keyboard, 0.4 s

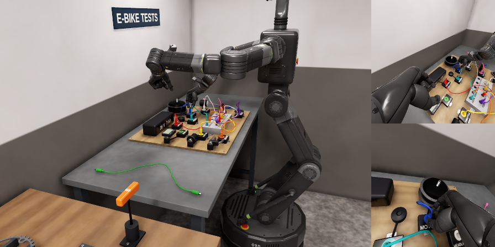R 17 521 1681, -20 96 -17, -62 1 78, 8, tips 15 31 125, 15 63 126, 6 44 74, -10 40 66, -21 39 59. L -86 307 1291, 45 82 36, 62 0 -78, 11, tips 15 -29 125, 15 -66 126, 6 -43 74, -10 -40 66, -22 -39 59. Base. Camera 1421, -1 35 94, 100 2 0

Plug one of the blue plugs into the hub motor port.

R> a1 s1 x1
